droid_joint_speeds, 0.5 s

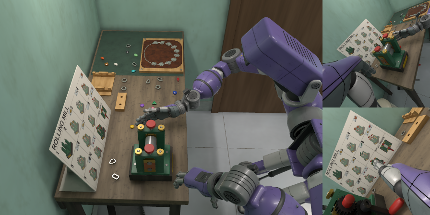R joints 74 52 -67 105 145 15 17, 596 -76 91, 34 94 0, 91 -33 -26, 24, tips 59 101 77, 24 136 105, 4 143 112, -17 140 103. L joints 133 84 -72 113 107 -78 -7, 448 310 273, 0 0 -100, -77 64 0, 96, tips 15 12 123, 21 -106 124, 4 -106 125, -13 -107 122. Torso joints 316. Base. Camera 539 722 1095, 2 -67 -74, -100 -3 -1

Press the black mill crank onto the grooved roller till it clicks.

[0.00, 0.00, 0.00, 0.00, 0.00, 0.00, 0.00, 1.00, -0.072, -0.099, 0.003, -0.005, -0.147, 0.016, 0.006, -0.169, -0.086, 0.014, -0.196, -0.075, 0.00, 0.00, 0.00, 0.00, 0.00, 0.00, 0.00, 0.00, 0.000, 0.000, 0.000, 0.000, 0.000, 0.000, 0.000, 0.000, 0.000, 0.000, 0.000, 0.000, 0.000, 0.000, 0.000, 0.000]
